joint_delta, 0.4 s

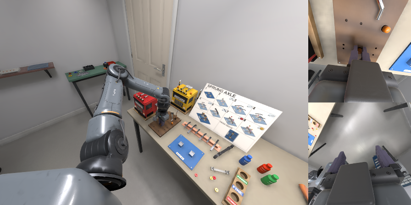R joints 163 -10 146 63 -45 115 106, 420 -375 629, 0 0 -100, 0 -100 0, 94. L joints 26 108 -54 107 -59 7 134, 272 604 30, 0 0 -100, 59 -81 0, 14. Torso joints 514. Base. Head 85 39. Camera 167 85 678, 7 77 -63, 100 -9 0

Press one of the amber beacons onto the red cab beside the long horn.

L509522515512480519502486 B500500500
